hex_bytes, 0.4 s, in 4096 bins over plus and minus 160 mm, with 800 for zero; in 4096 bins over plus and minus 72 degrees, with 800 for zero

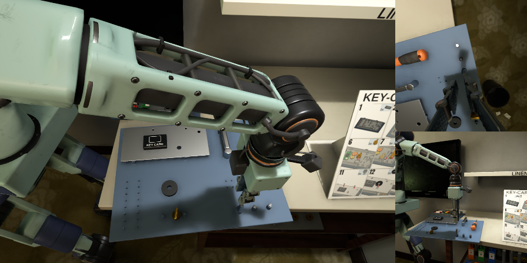R 120 499 198, 0 100 1, 12 1 -99, 17. Base. Camera 613, 2 81 59, 100 -3 0

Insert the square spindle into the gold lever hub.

82487F8A7800800800E03800800800
